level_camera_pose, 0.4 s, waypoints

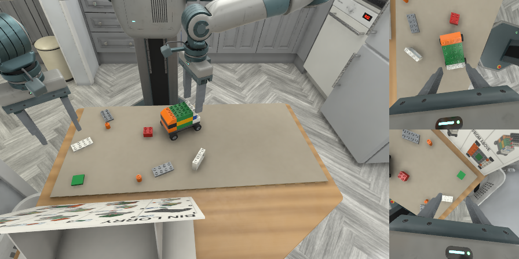R -345 447 379, 0 100 -1, -79 -1 -61, 76. L 16 470 555, 0 100 0, -47 0 88, 73. Base. Camera 594, 4 74 67, 100 -5 0
R414612345500600499421499439076 L504617389500600500453500588073 B500500500

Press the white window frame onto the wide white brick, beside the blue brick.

R411630360500600500421500439076 L508614364500600500505500600076
